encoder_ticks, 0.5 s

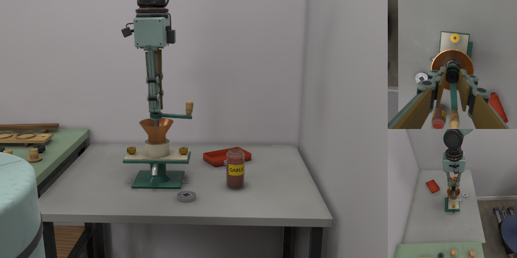R joints 59 44 100 0 36 79, 444 -683 246, 0 0 -100, 68 -74 0, 24. Torso joints 150. Base. Camera -550 45 512, 72 -64 -27, -66 -75 -1
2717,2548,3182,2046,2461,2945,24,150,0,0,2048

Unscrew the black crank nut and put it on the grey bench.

2717,2548,3183,2049,2461,2400,0,150,0,0,2048
